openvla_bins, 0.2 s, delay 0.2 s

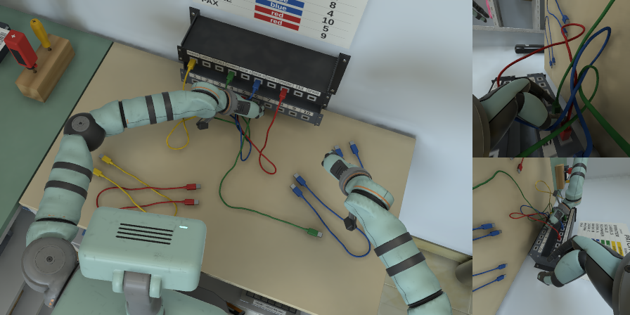R 243 11 1081, 41 -14 90, -76 -60 25, 14, tips 13 21 105, 13 58 106, 5 37 62. L 48 -140 1299, 23 -25 94, -94 -32 15, 12, tips 12 -23 104, 13 -58 105, 5 -36 61. Base. Camera 1219, 3 -42 -91

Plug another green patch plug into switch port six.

128 128 128 128 128 128 43 128 128 128 128 128 128 128 128 128 126 134 125 143 134 125 37 128 128 128 128 128 128 128 128 128 128 128 128
